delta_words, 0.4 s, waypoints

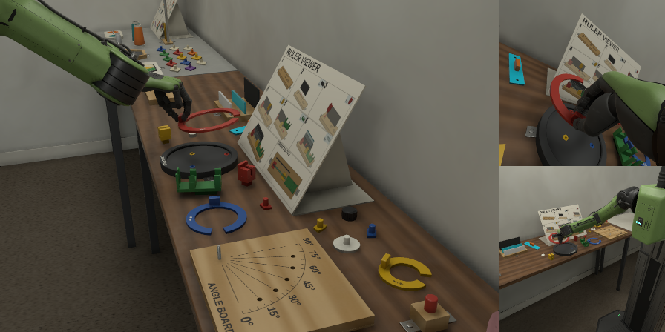R -190 436 1269, 33 94 -3, 94 -33 -10, 5, tips 16 37 124, 24 57 125, 7 56 125, -10 40 60. Base. Camera 548, -1 42 91, 100 2 0

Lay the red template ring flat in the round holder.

R left 20 down 25 near 53 ccw 15 close 5t501515494i499492497m499491496r500500500 B500500500
